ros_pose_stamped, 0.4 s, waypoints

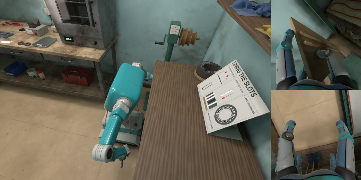R 103 -470 358, -25 1 -97, 86 45 -22, 126, tips 0 -73 123, 72 0 123, 0 72 123, -72 0 123. L 647 407 506, 79 -3 -61, -11 -99 -9, 3, tips 0 5 122, 75 0 122, 0 -12 122, -87 0 116. Base. Camera 271 -837 1605, -11 70 -71, 98 19 3
right_pose: {position: {x: 0.1033, y: -0.4696, z: 0.3584}, orientation: {x: -0.520, y: -0.845, z: 0.061, w: 0.112}}
right_gripper: {position: 0.1261}
right_thumb: {thumb_x: 0.0000, thumb_y: -0.0726, thumb_z: 0.1232}
right_index: {index_x: 0.0724, index_y: 0.0000, index_z: 0.1233}
right_middle: {middle_x: 0.0000, middle_y: 0.0724, middle_z: 0.1233}
right_ring: {ring_x: -0.0724, ring_y: 0.0000, ring_z: 0.1233}
left_pose: {position: {x: 0.6472, y: 0.4069, z: 0.5058}, orientation: {x: -0.895, y: 0.072, z: -0.440, w: 0.017}}
left_gripper: {position: 0.0034}
left_thumb: {thumb_x: 0.0000, thumb_y: 0.0049, thumb_z: 0.1221}
left_index: {index_x: 0.0753, index_y: 0.0000, index_z: 0.1218}
left_middle: {middle_x: 0.0000, middle_y: -0.0119, middle_z: 0.1225}
left_ring: {ring_x: -0.0874, ring_y: 0.0000, ring_z: 0.1158}
base: {forward: 0.0000, left: 0.0000, turn_left: 0.000}

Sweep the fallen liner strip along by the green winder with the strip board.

right_pose: {position: {x: 0.1031, y: -0.4697, z: 0.3583}, orientation: {x: -0.520, y: -0.845, z: 0.060, w: 0.111}}
right_thumb: {thumb_x: 0.0000, thumb_y: -0.0725, thumb_z: 0.1232}
right_index: {index_x: 0.0723, index_y: 0.0000, index_z: 0.1233}
right_middle: {middle_x: 0.0000, middle_y: 0.0723, middle_z: 0.1233}
right_ring: {ring_x: -0.0723, ring_y: 0.0000, ring_z: 0.1233}
left_pose: {position: {x: 0.6445, y: 0.4073, z: 0.5130}, orientation: {x: -0.894, y: 0.073, z: -0.443, w: 0.018}}
left_gripper: {position: 0.0000}
left_thumb: {thumb_x: 0.0000, thumb_y: -0.0167, thumb_z: 0.1053}
left_index: {index_x: 0.0750, index_y: 0.0000, index_z: 0.1219}
left_middle: {middle_x: 0.0000, middle_y: 0.0235, middle_z: 0.0903}
left_ring: {ring_x: -0.0843, ring_y: 0.0000, ring_z: 0.1183}
